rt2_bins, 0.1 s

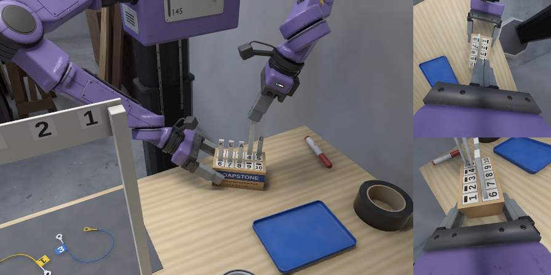R 455 -126 35, 56 66 -50, 77 -64 0, 82. L 497 -64 199, -22 -26 -94, -77 64 0, 4. Camera 946 -494 588, -67 44 -60, 54 84 2

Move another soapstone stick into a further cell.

0 128 128 128 128 128 128 47 131 126 127 128 128 128 255
